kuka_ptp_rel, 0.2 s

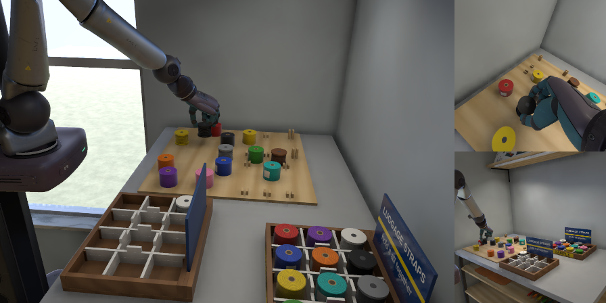R joints 29 26 52 115 -32 10 39, 511 190 80, -6 34 -94, 99 17 0, 26, tips 15 18 124, 15 74 126, 7 44 68, -10 40 60, -21 39 55. Torso joints 598. Base. Camera 576 -857 455, 1 91 -41, 100 0 2

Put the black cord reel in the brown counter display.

PTP_REL {A1 11.93, A2 -2.05, A3 6.80, A4 2.83, A5 2.37, A6 0.66, A7 -2.16}
GRIP(11.0)
SET_middle({middle_x 0.0, middle_y 0.0, middle_z -1.9})
SET_little({little_x -0.3, little_y 1.3, little_z -2.0})
